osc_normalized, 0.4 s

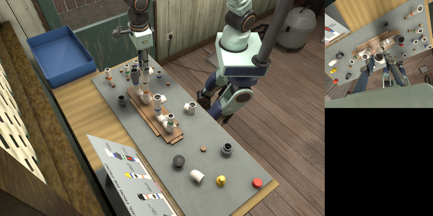R 465 295 289, -1 1 -100, 42 -91 -1, 33. Base. Camera 362 1001 926, 3 -61 -79, -100 -3 -1

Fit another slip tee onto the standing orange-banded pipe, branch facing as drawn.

[0.018, -0.071, -0.029, -0.004, -0.006, -0.074, 1.00, 0.000, 0.000, 0.000]
